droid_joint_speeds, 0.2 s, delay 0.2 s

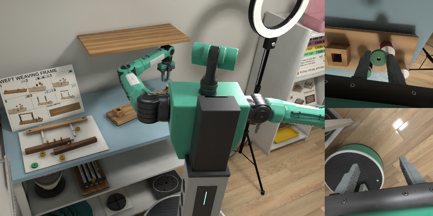R joints 0 80 -24 137 -115 81 -120, 336 -373 6, 0 0 -100, -16 -99 0, 76. L joints 83 18 -79 64 80 -95 76, 733 107 127, -1 0 -100, 52 -85 0, 30. Torso joints 576. Base. Camera -1032 308 1151, 81 -9 -58, -7 -100 5

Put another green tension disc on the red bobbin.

[0.00, 0.00, 0.00, 0.00, 0.00, 0.00, 0.00, 0.31, 0.00, -0.02, 0.00, -0.04, 0.00, 0.00, -0.02, 1.00, 0.000, 0.000, 0.000, 0.00]
